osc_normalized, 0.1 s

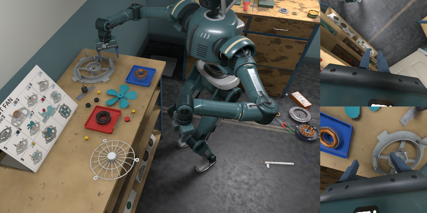R 490 -324 139, 0 0 -100, 98 -19 0, 87. L 429 365 149, 0 0 -100, 20 98 0, 20. Base. Camera 806 877 1065, -31 -58 -75, -87 49 -2

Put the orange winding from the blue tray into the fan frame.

[-0.048, 0.036, -0.006, 0.002, 0.001, 0.028, -0.59, 0.000, 0.000, 0.000, 0.000, 0.000, 0.000, 0.64, 0.000, 0.000, 0.000]
